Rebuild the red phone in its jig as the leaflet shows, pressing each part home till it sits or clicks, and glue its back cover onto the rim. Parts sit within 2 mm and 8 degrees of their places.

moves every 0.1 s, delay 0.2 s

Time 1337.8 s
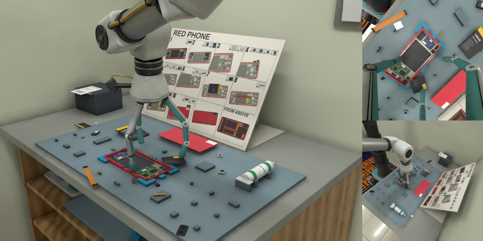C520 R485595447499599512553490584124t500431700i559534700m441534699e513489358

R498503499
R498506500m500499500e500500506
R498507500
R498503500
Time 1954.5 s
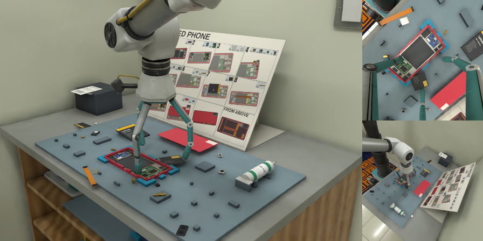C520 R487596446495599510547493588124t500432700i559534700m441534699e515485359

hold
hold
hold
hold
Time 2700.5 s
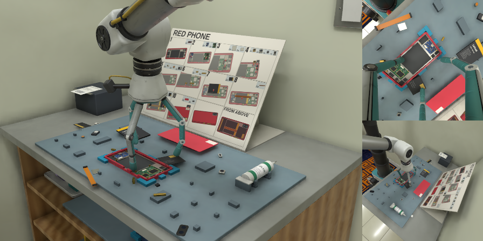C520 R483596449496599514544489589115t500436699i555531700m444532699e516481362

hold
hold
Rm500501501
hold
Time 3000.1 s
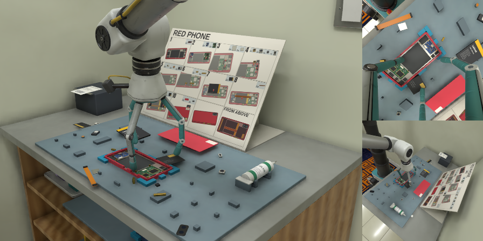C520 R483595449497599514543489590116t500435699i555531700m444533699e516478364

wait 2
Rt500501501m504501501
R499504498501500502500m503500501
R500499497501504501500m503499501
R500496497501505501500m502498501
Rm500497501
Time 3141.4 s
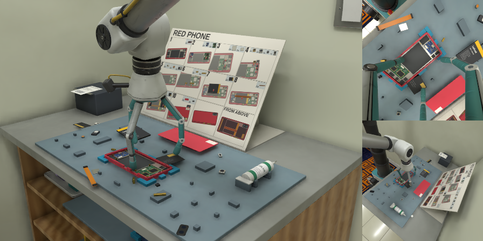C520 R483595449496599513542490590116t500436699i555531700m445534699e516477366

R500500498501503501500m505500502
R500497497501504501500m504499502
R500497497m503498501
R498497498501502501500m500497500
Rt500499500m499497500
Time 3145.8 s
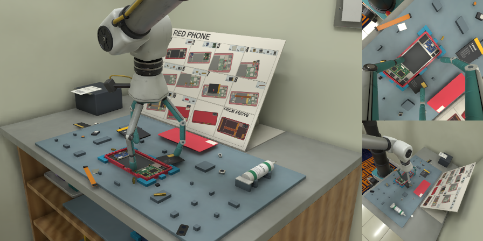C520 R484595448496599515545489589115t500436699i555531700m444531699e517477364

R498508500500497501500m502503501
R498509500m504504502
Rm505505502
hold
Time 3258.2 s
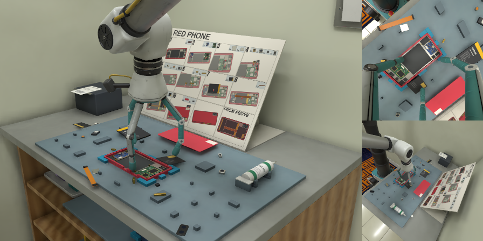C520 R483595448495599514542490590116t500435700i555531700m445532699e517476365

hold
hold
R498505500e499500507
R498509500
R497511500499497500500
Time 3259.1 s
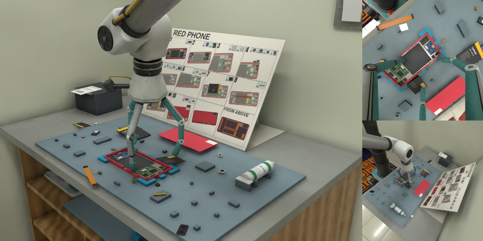C520 R483596449495599513540490591115t500436699i555531700m445532699e517475367

Rt500501500
hold
hold
Rt500500501
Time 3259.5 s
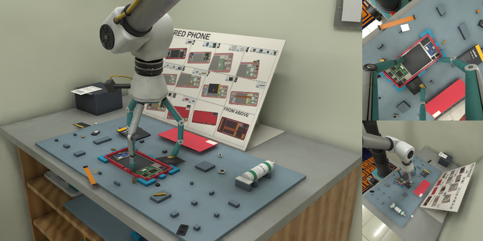C520 R482596449493599512538491592115t500436699i555531700m445532699e517475368

hold
hold
Rt500501501
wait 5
Rt500500501
hold
R498505498
R499500498502503498500t500501501
R501495497502505498500
R501494497502505498500
hold
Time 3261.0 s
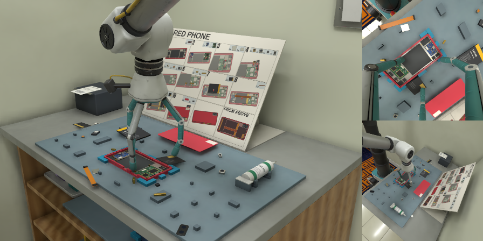C520 R482596449494599512539491592115t500436700i555531700m445532699e517475367

Rt500499499
hold
hold
hold
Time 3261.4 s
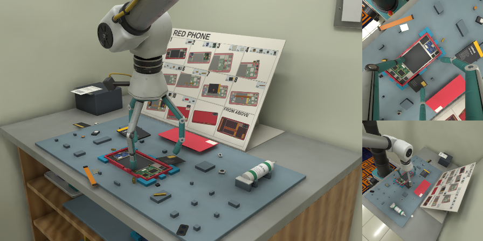C520 R483594448495599514542489590115t500436700i555531700m445532699e517475365

hold
R498505500
R498510500
R497511501500497500500
R496508501500495501500
R496507501500495500500
hold
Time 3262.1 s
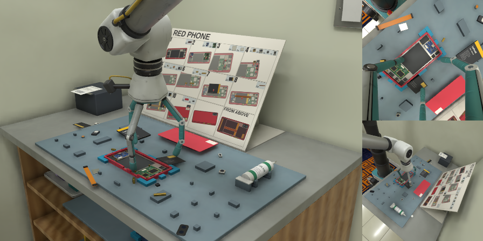C520 R483596449495599514542489590115t500436699i555531700m445532699e517476366

Rt500501501
hold
hold
hold
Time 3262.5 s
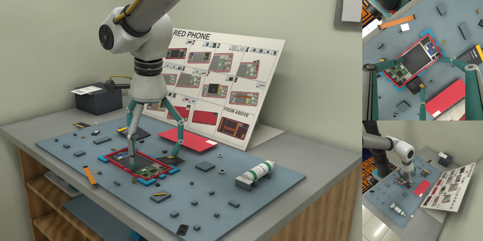C520 R482596449494599512537491592115t500435699i555531700m445532699e516475368

Rt500501501
hold
hold
Rt500501501
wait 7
R498505499
R499500498503503499500
R500495497503506499500
R501494497t500501501
R500495498
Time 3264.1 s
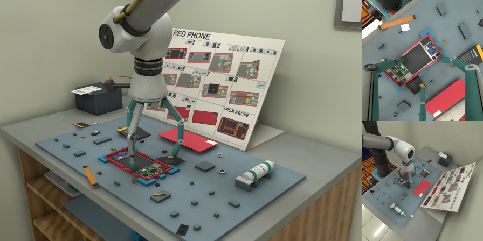C520 R482596449494599512539491592115t500436700i555531700m445532699e516475368

Rt500499499
hold
hold
hold
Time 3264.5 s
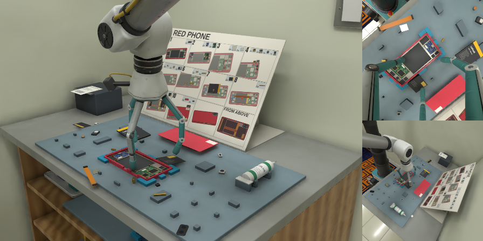C520 R483594448495599514542489590115t500436700i555531700m445532699e517475365

R498505500e499501506
R498509500e499502506
R497511500500497500500e499501508
R496508501500495500500
R497507500500495500500
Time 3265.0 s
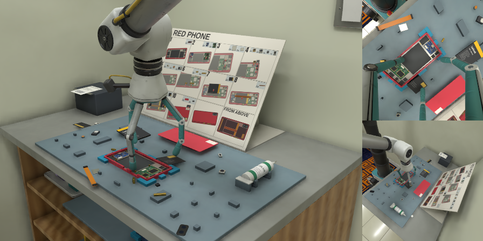C520 R483595449495599515542489590115t500435699i555531700m445532699e517476365

hold
Rt500500501
hold
hold
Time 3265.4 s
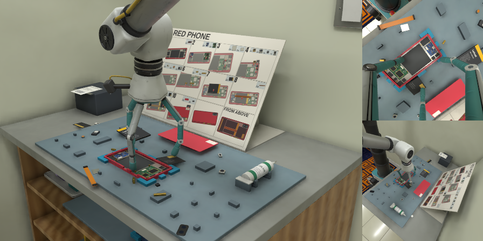C520 R482596449493599513538491592115t500436699i555531700m445532699e517475368

hold
Rt500500501
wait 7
Rt500500501
hold
hold
R499505499
R500500498502503498500
R501495497503505498500
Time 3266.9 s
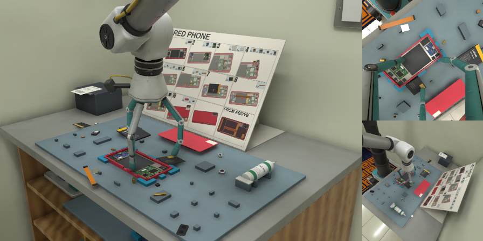C520 R482596449493599512538491592115t500436700i555531700m445532699e517475368

R501494497503505498500
hold
Rt500500499
hold
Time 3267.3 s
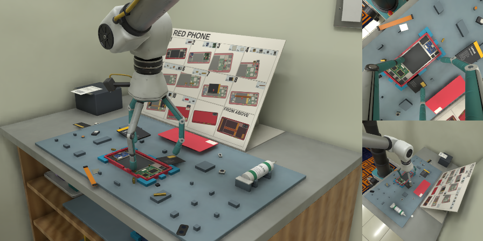C520 R483594449495599514542489590115t500436700i555531700m445532699e517475366

hold
hold
R498505499
R498510499
R497511500499497500500
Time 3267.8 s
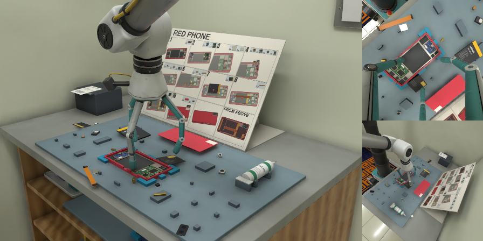C520 R483594449495599515542488590115t500436699i555531700m445532699e517475365

R496508501499495501500
R496507501500495500500
hold
hold
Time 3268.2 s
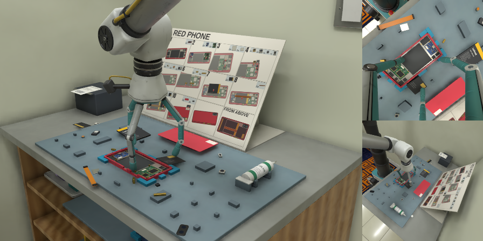C520 R482596449494599513539490591115t500436699i555531700m445532699e517475366

Rt500500501
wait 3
Rt500500501
hold
hold
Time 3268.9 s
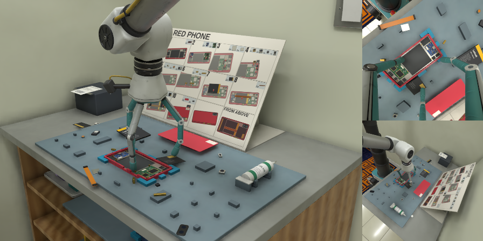C520 R482596449494599512538491592115t500436699i555531700m445532699e516475368

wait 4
Rt500499501
hold
hold
hold
R499500498502503499500
R500495497502506499500
R501494497
R500495498
R499498499502501499500t500501499
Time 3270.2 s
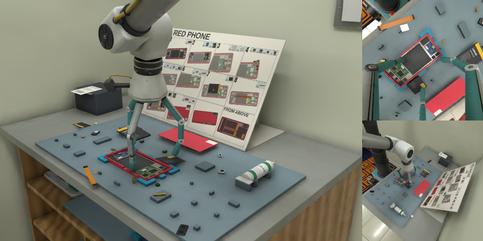C520 R483595449494599513541491591115t500435700i555531700m445532699e517475367

hold
hold
hold
R498505500
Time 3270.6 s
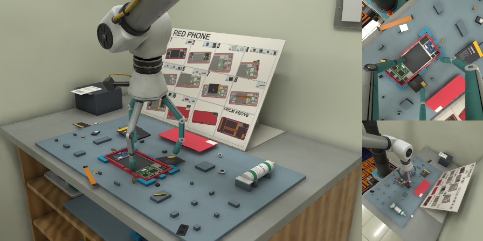C520 R483594448495599515542489590115t500436699i555531700m445532699e517475365

R498509500
R497511500499497500500
R496508501499495501500
R496507501499495500500
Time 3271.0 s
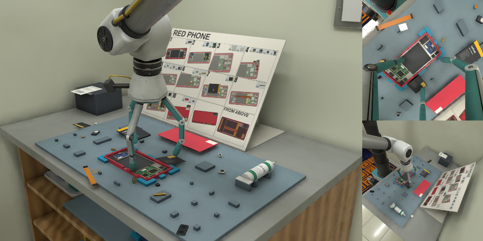C520 R483595449495599515542488590115t500436699i555531700m445532699e517476365

R497506500500497500500
hold
Rt500499501
hold
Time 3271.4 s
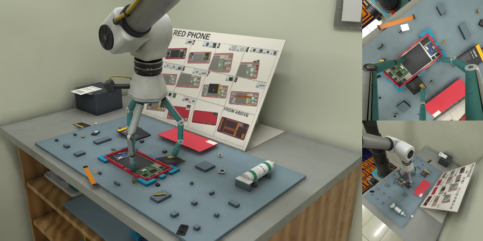C520 R482596449494599512538491592115t500436699i555531700m445532699e516475367

hold
Rt500499501
hold
hold
Rt500498501
hold
hold
hold
Rt500498500
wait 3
R498505498
R499500497503503499500
R500495497503506498500
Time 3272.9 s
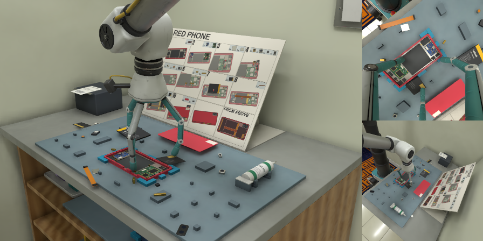C520 R482596449493599512538492592115t500436700i555531700m445532699e516475368

R501494497e501498494
hold
Rt500501499
hold
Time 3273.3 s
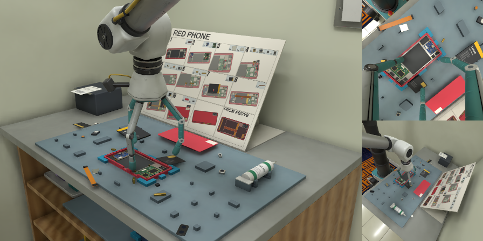C520 R483595448495599514542489590116t500435700i555531700m445532699e517475365

R498500499t500501500
hold
R498503499
R498508499
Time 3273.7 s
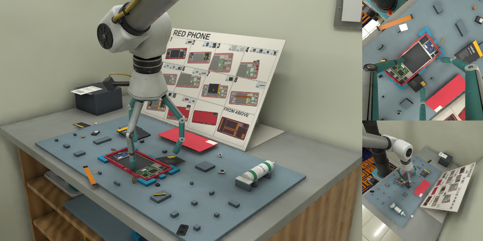C520 R483594449496599515542489590115t500436699i555531700m445532699e517475365

R497510500500499500500
R496509501500496501500
R496507501500494501500
hold
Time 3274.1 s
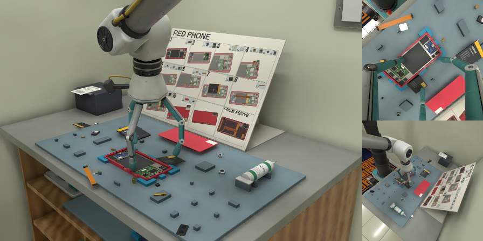C520 R483595448495599514542489590115t500436699i555531700m445532699e517475365

hold
R498506499501500499500
hold
hold
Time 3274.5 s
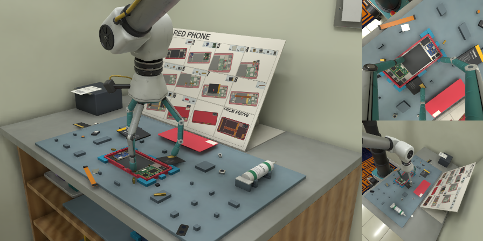C520 R482596449493599513537491592115t500436699i555531700m445532699e517475367

hold
hold
hold
hold
Rt500500501
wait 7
R499502499502502499500t500499501
R500497498503505499500
R501494498503506498500
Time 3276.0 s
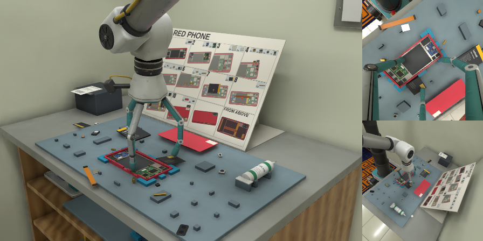C520 R482596449493599512538491592115t500436700i555531700m445532699e516475368

hold
R499496498t500501499
hold
hold
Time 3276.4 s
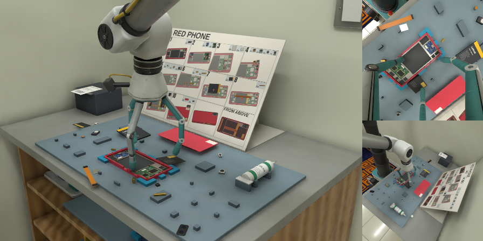C520 R483594448495599514542489590115t500435700i555531700m445532699e517475365

hold
R499505500
R498510500
R497511501500497501500
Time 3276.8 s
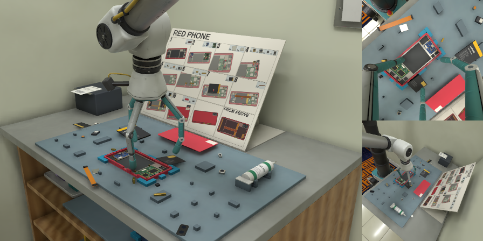C520 R483594448496599515542488590115t500436700i555531700m445532699e517475365

R496508501499494501500
R496507501
hold
hold
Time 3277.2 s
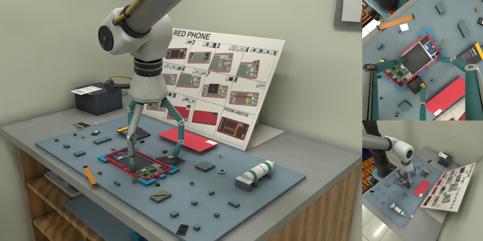C520 R482596449494599513539490592114t500436699i555531700m445532699e517476366

Rt500500501
hold
hold
Rt500499501
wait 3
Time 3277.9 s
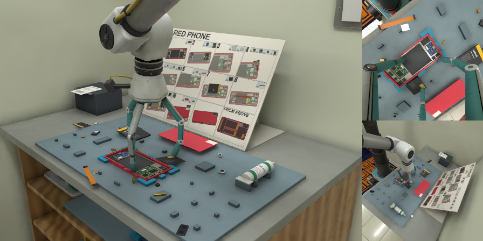C520 R482596449493599512538492592115t500436700i555531700m445532699e516475368

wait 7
R498505498
R499500498503503499500
R500495497503506499500
R500494497
R500495498
R499497499501501499500
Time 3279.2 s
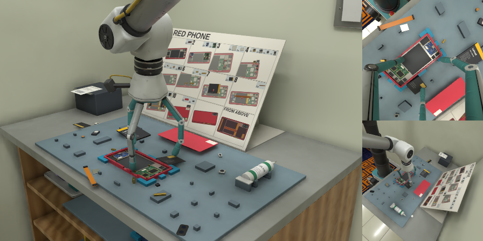C520 R483595449494599513541490591115t500435700i555531700m445532699e517475366

Rt500501499
hold
hold
hold
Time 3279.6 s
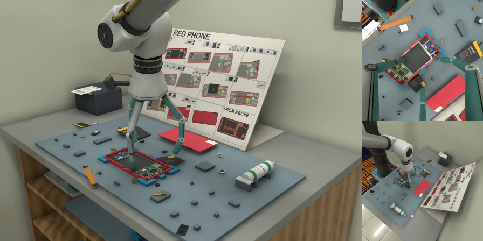C520 R483594448495599514542489590115t500436699i555531700m445532699e517475365

R498506500e500499505
R498510500
R497511500500497500500
R496508501500494500500
hold
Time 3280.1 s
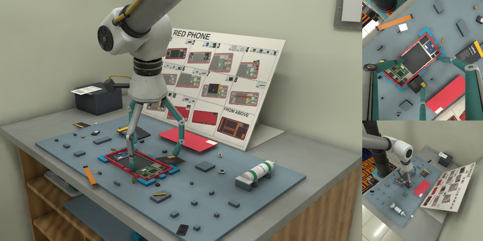C520 R483596449495599515542489590115t500436699i555531700m445532699e517475365

R498506500500497500500t500499501
hold
hold
Rt500500501
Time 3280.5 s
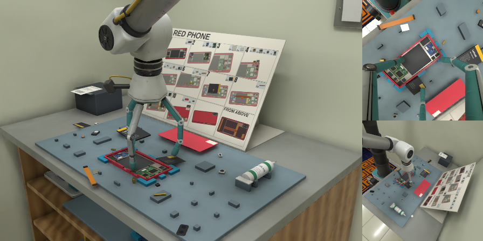C520 R482596449494599513538491592115t500436699i555531700m445532699e517475367

hold
hold
hold
Rt500499501
hold
R498506498
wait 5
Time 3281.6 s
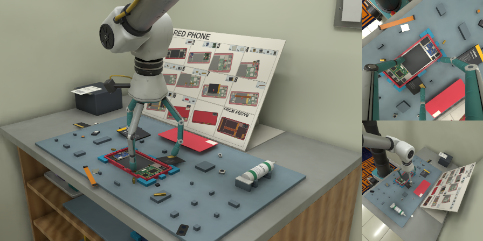C520 R482596449493599512538492592115t500436700i555531700m445532699e517475368

hold
R499505498
R500500497503503499500
R501495497503506498500t500498500
R501494497
hold
Rt500501500
hold
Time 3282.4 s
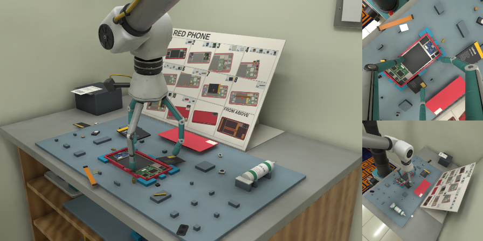C520 R483595449495599514542490590116t500435700i555531700m445532699e517475366

hold
hold
R498505499
R498510499
R497511500500497500500
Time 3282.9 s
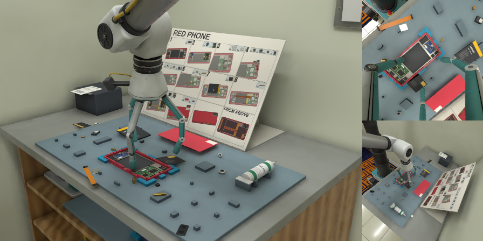C520 R483594449495599515542489590115t500435700i555531700m445532699e517475365

R496508501499495501500
R496508501500495501500
hold
hold
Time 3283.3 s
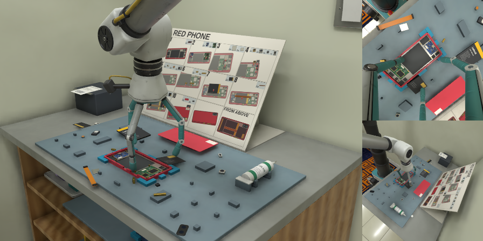C520 R483596449494599514540490591115t500436699i555531700m445532699e517475366

Rt500501500
R498506499502500499500
hold
hold
Rt500501501
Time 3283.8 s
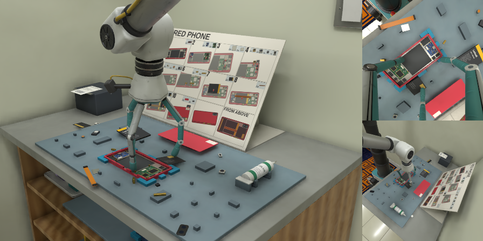C520 R482596449493599512538492592115t500436699i555531700m445532699e517475368

hold
hold
Rt500501501
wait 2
Rt500501501
hold
Rt500501502
hold
R498505499
R499500498503503498500
R500495497503506498500t500501500
R500495497
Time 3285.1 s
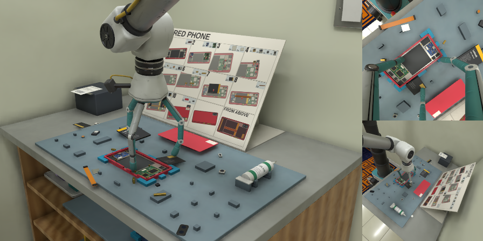C520 R482596449493599512538492592115t500436700i555531700m445532699e517475368

R500496498
R499498499t500499499
hold
hold
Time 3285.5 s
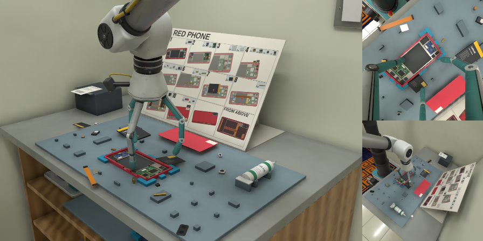C520 R483594448495599514542489590114t500437700i555531700m445532699e517475365

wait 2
R498505500
R498510500e499501507
R497511500500497500500e498502510
R496508501499495500500
